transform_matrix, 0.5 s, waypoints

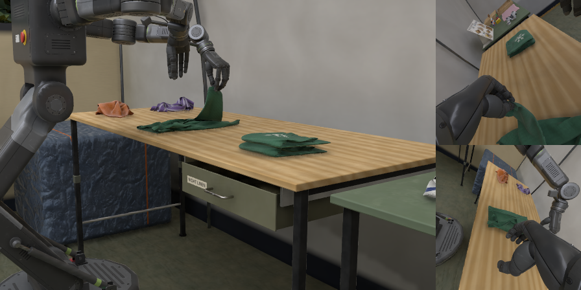R 325 -242 1000, 0 1 -100, 42 91 0, 55, tips 15 12 124, 21 82 125, 4 82 125, -13 82 121, -28 85 109. L 564 -130 944, 0 0 -100, -21 98 0, 0, tips 14 -42 124, 22 -54 126, 3 -52 125, -12 -47 122, -28 -49 109. Base. Camera -466 -1696 1062, 54 82 -18, 83 -55 0
right matrix: -0.906 0.423 -0.003 0.325 0.423 0.906 0.006 -0.242 0.005 0.004 -1.000 1.000; gripper: 0.055; thumb: 0.015 0.012 0.124; index: 0.021 0.082 0.125; middle: 0.004 0.082 0.125; ring: -0.013 0.082 0.121; little: -0.028 0.085 0.109
left matrix: -0.977 -0.211 0.000 0.564 -0.211 0.977 0.003 -0.130 0.000 0.003 -1.000 0.944; gripper: 0.000; thumb: 0.014 -0.042 0.124; index: 0.022 -0.054 0.126; middle: 0.003 -0.052 0.125; ring: -0.012 -0.047 0.122; little: -0.028 -0.049 0.109
base: 0.000 0.000 0.000

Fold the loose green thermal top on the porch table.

right matrix: -0.906 0.422 -0.003 0.324 0.422 0.906 0.005 -0.241 0.005 0.003 -1.000 0.999; little: -0.028 0.084 0.109
left matrix: -0.976 -0.216 -0.006 0.558 -0.216 0.976 0.005 -0.147 0.005 0.006 -1.000 0.940; gripper: 0.001; thumb: 0.021 -0.084 0.097; index: 0.019 -0.028 0.113; middle: 0.005 -0.040 0.118; ring: -0.012 -0.048 0.122
